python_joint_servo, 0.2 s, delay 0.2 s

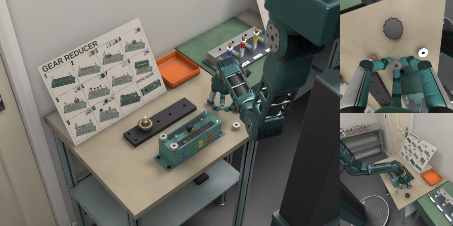R joints 15 5 89 -15 -57 -155, 453 -126 52, 0 1 -100, -81 58 1, 19, tips 0 -18 152, 16 9 152, -15 9 151. Torso joints 824. Base. Camera -499 666 1243, 61 -36 -71, -53 -85 -1
arm.servo_j([0.267, 0.084, 1.556, -0.263, -0.993, -2.712])
arm.gripper.move(0.019)
arm.move_thumb(0.000, -0.018, 0.152)
arm.move_index(0.016, 0.009, 0.152)
arm.move_middle(-0.015, 0.009, 0.151)
torso.move(0.824)
base.move(0.000, 0.000, 0.000)

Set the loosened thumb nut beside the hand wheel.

arm.servo_j([0.248, 0.106, 1.391, -0.384, -0.890, -2.523])
arm.gripper.move(0.004)
arm.move_thumb(0.000, -0.001, 0.143)
arm.move_index(-0.007, -0.005, 0.137)
arm.move_middle(0.005, -0.004, 0.138)
